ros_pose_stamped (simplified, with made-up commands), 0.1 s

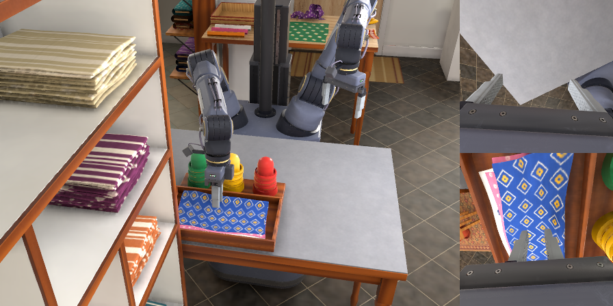R 665 -38 66, 16 0 -99, -99 0 -16, 26. L 367 287 243, 0 0 -100, -58 -82 0, 110. Base. Camera 1716 233 940, -82 -18 -55, -21 98 -2
right_pose: {position: {x: 0.6649, y: -0.0384, z: 0.0655}, orientation: {x: -0.703, y: 0.706, z: -0.057, w: 0.058}}
right_gripper: {position: 0.0262}
left_pose: {position: {x: 0.3673, y: 0.2867, z: 0.2426}, orientation: {x: 0.953, y: -0.302, z: 0.000, w: 0.001}}
left_gripper: {position: 0.1100}
base: {forward: 0.0000, left: 0.0000, turn_left: 0.000}

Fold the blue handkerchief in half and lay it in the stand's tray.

right_pose: {position: {x: 0.6653, y: -0.0377, z: 0.0647}, orientation: {x: -0.704, y: 0.705, z: -0.057, w: 0.058}}
left_pose: {position: {x: 0.3659, y: 0.2872, z: 0.2426}, orientation: {x: 0.955, y: -0.298, z: -0.003, w: 0.002}}
